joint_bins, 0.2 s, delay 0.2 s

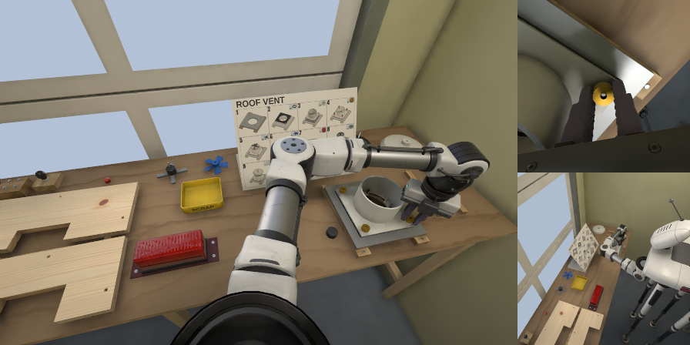R joints 12 86 89 89 -87 -91 116, 548 -468 60, -1 0 -100, -60 -80 0, 20. Torso joints 670. Base. Camera 249 -7 611, 68 -6 -73, -9 -100 0

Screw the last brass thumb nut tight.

129 125 129 127 131 128 169 82 135 128 128 128
